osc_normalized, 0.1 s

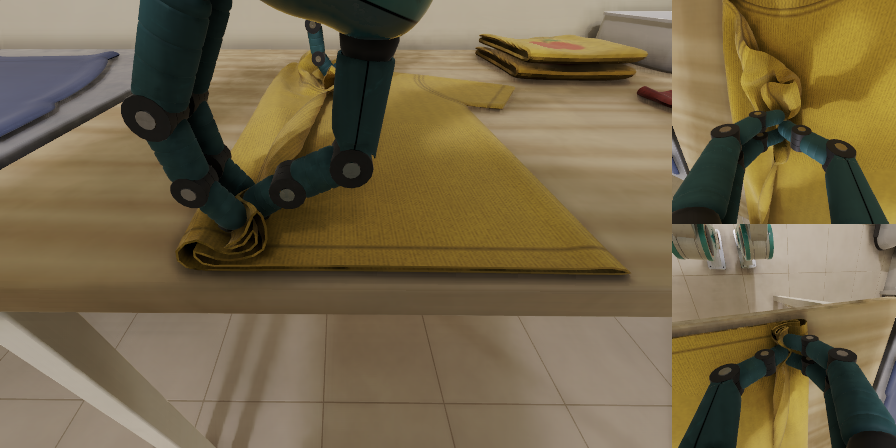R 304 45 809, 2 33 -95, 1 95 33, 0, tips 0 -4 141, 12 7 144, -12 8 145. L 585 2 812, 0 32 -95, -1 -95 -32, 0, tips 0 3 141, 12 -7 145, -12 -6 144. Base. Head 0 40. Camera 178 0 897, 76 0 -64, 0 -100 0

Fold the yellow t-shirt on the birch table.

[0.000, -0.003, -0.001, 0.005, 0.001, -0.001, 1.00, 0.000, 0.000, 0.000, 0.000, 0.000, 0.000, 0.000, 0.000, 0.000, -0.001, -0.007, -0.010, 0.000, 0.000, 0.000, 1.00, 0.000, 0.000, 0.000, 0.000, 0.000, 0.000, 0.000, 0.000, 0.000, 0.000, 0.000, 0.000, 0.000, 0.000]
